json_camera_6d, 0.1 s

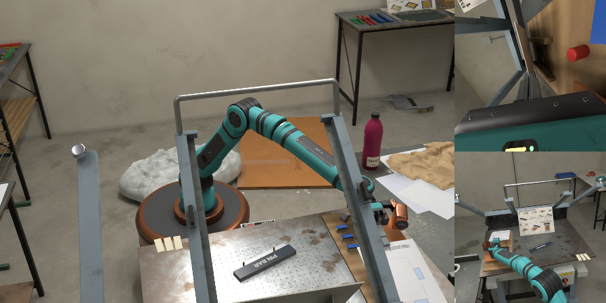R 483 282 1492, 16 67 -72, 2 73 69, 0. Base. Camera 1090, -6 -87 -49
{"arm": {"position": [0.483, 0.282, 1.492], "rotation": [-0.987, 0.125, -0.103, 0.020, 0.728, 0.685], "gripper": 0.000}, "base": [0.000, 0.000, 0.000]}

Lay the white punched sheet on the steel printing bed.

{"arm": {"position": [0.481, 0.283, 1.491], "rotation": [-0.987, 0.124, -0.105, 0.018, 0.726, 0.688], "gripper": 0.001}, "base": [0.000, 0.000, 0.000]}
